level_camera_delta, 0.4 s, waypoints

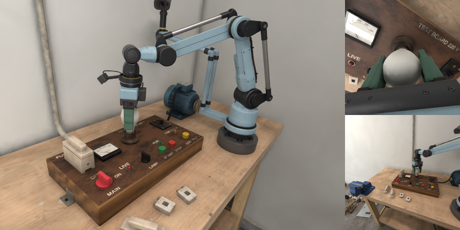R -107 328 630, 0 100 1, -3 -1 100, 60. Camera 1340, 4 42 91, 100 -9 0

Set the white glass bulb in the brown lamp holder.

R500502499499559500498
